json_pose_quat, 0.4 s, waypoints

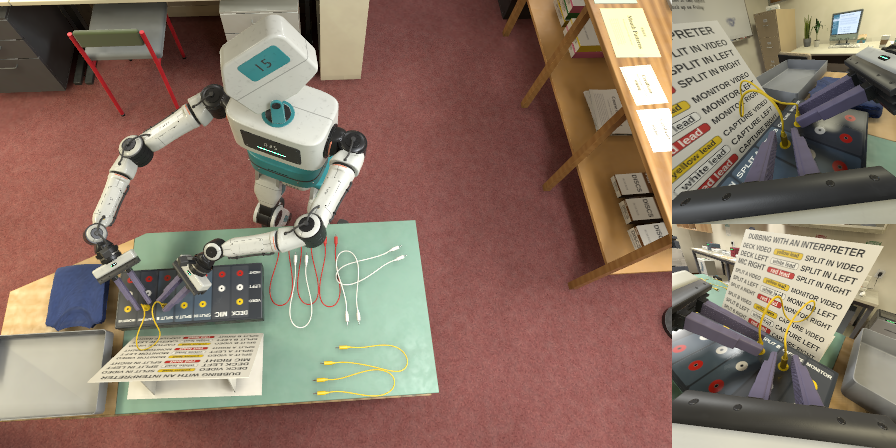R 723 -213 87, 50 72 -49, 82 -57 0, 26. L 698 -148 87, 76 -44 -48, -50 -87 0, 26. Base. Camera 780 437 1507, -35 -11 -93, -36 93 2
{"right": {"position": [0.723, -0.213, 0.087], "rotation": [0.234, -0.763, -0.402, -0.449], "gripper": 0.026}, "left": {"position": [0.698, -0.148, 0.087], "rotation": [0.134, 0.830, -0.222, 0.494], "gripper": 0.026}, "base": [0.000, 0.000, 0.000]}

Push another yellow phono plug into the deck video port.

{"right": {"position": [0.693, -0.256, 0.198], "rotation": [0.235, -0.763, -0.402, -0.448]}, "left": {"position": [0.652, -0.101, 0.189], "rotation": [0.029, 0.911, -0.062, 0.408]}}
